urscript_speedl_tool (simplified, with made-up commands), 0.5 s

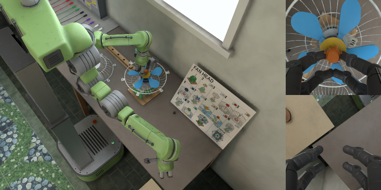R 96 1142 327, 0 100 1, -12 -1 99, 36, tips 19 -26 147, 18 26 146, -18 26 147, -18 -26 147. L 0 1143 895, -1 100 0, -42 0 -91, 21, tips 18 17 145, 18 -19 145, -18 -5 140, -18 5 141. Base. Camera 1350, 0 84 54, 100 0 0

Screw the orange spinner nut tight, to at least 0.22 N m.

right: speedl(in_tool([0.001, 0.000, 0.000, 0.00, 0.00, 0.00]), a=5)
right: rq_move(182)
right: set_thumb([0.000, 0.000, 0.000])
right: set_index([0.000, 0.000, 0.000])
right: set_middle([0.000, 0.000, 0.000])
right: set_ring([0.000, 0.000, 0.000])
left: speedl(in_tool([0.018, -0.030, 0.001, -0.01, 0.00, 2.02]), a=5)
left: rq_move(243)
left: set_thumb([0.000, 0.008, 0.006])
left: set_index([0.000, -0.013, 0.010])
left: set_middle([0.000, -0.010, 0.009])
left: set_ring([0.000, 0.010, 0.009])
set_base([0.000, 0.000, 0.000])
